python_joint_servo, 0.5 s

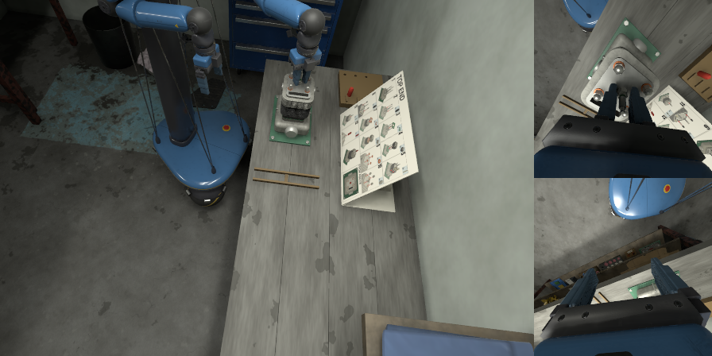R joints 3 -40 143 0 -98 -3, 218 -222 192, 10 0 -99, 0 100 0, 94. L joints -37 29 77 0 -106 -10, 503 -98 212, 0 0 -100, 73 69 1, 24. Torso joints 835. Base. Camera 663 -1009 1046, -12 50 -86, 93 37 8
right.servo_j([0.055, -0.692, 2.499, 0.006, -1.704, -0.053])
right.gripper.move(0.094)
left.servo_j([-0.641, 0.515, 1.341, -0.005, -1.854, -0.173])
left.gripper.move(0.024)
torso.move(0.835)
base.move(0.000, 0.000, 0.000)

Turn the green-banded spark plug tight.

right.servo_j([0.056, -0.692, 2.499, 0.007, -1.704, -0.054])
left.servo_j([-0.639, 0.518, 1.337, -0.001, -1.856, 0.978])
